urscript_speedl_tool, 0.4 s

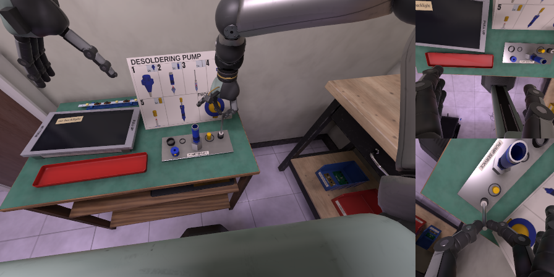R 57 417 419, 0 100 0, -81 0 59, 4, tips 0 -12 145, 23 96 135, 0 10 146, -23 93 138. L -305 208 338, 0 100 0, 99 0 12, 126, tips 0 76 145, 23 -74 147, 0 -74 147, -23 -74 147. Camera 580, 0 81 59, 100 0 0

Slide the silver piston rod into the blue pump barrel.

speedl(in_tool([0.073, 0.042, -0.178, -0.04, -0.01, 0.00]), a=5) # right
rq_move(255) # right
set_thumb([0.000, 0.000, 0.000]) # right
set_index([0.000, -0.021, 0.012]) # right
set_middle([0.000, 0.000, 0.000]) # right
set_ring([0.000, -0.016, 0.009]) # right
speedl(in_tool([0.000, 0.001, 0.000, 0.00, 0.00, 0.00]), a=5) # left
rq_move(0) # left
set_thumb([0.000, 0.000, 0.000]) # left
set_index([0.000, 0.000, 0.000]) # left
set_middle([0.000, 0.000, 0.000]) # left
set_ring([0.000, 0.000, 0.000]) # left
